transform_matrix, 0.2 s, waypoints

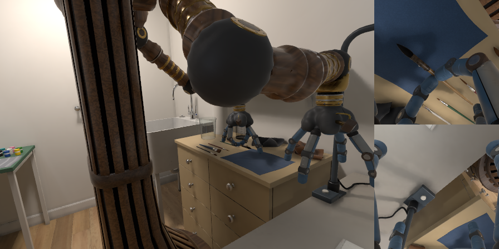R 369 -524 247, 0 0 -100, 0 100 0, 195, tips 0 -110 179, 109 0 179, 0 109 179, -110 0 179. L 455 -105 196, -1 0 -100, -100 2 1, 1, tips 0 10 162, 127 0 170, 0 -11 161, -125 0 171. Base. Camera -218 -781 494, 48 86 -18, 86 -50 -7
right matrix: -1.000 0.001 -0.002 0.369 0.001 1.000 0.001 -0.524 0.002 0.001 -1.000 0.247; gripper: 0.195; thumb: 0.000 -0.110 0.179; index: 0.109 0.000 0.179; middle: 0.000 0.109 0.179; ring: -0.110 0.000 0.179
left matrix: -0.021 -1.000 -0.005 0.455 -1.000 0.021 0.004 -0.105 -0.003 0.006 -1.000 0.196; gripper: 0.001; thumb: 0.000 0.010 0.162; index: 0.127 0.000 0.170; middle: 0.000 -0.011 0.161; ring: -0.125 0.000 0.171
base: 0.000 0.000 0.000

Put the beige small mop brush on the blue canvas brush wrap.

right matrix: -1.000 0.001 -0.001 0.369 0.001 1.000 0.001 -0.525 0.001 0.001 -1.000 0.247
left matrix: -0.039 -0.999 0.000 0.450 -0.999 0.039 -0.006 -0.128 0.006 0.000 -1.000 0.196; gripper: 0.000; thumb: 0.000 0.008 0.161; middle: 0.000 -0.008 0.159
